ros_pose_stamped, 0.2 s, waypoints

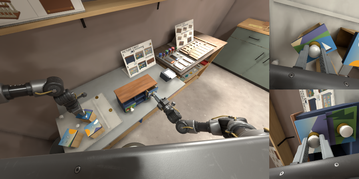R 513 -200 167, 88 47 2, 2 0 -100, 26. L 416 352 156, 0 0 -100, -83 -55 0, 26. Base. Camera 122 -7 795, 59 -5 -81, -8 -100 0
right_pose: {position: {x: 0.5129, y: -0.2001, z: 0.1668}, orientation: {x: -0.603, y: 0.358, z: -0.370, w: 0.609}}
right_gripper: {position: 0.0262}
left_pose: {position: {x: 0.4161, y: 0.3519, z: 0.1562}, orientation: {x: -0.881, y: 0.474, z: -0.001, w: 0.002}}
left_gripper: {position: 0.0263}
base: {forward: 0.0000, left: 0.0000, turn_left: 0.000}

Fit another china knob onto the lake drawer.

right_pose: {position: {x: 0.5289, y: -0.1905, z: 0.1667}, orientation: {x: -0.606, y: 0.354, z: -0.366, w: 0.611}}
right_gripper: {position: 0.0003}
left_pose: {position: {x: 0.4162, y: 0.3528, z: 0.1531}, orientation: {x: -0.719, y: 0.695, z: -0.001, w: 0.002}}
left_gripper: {position: 0.0000}
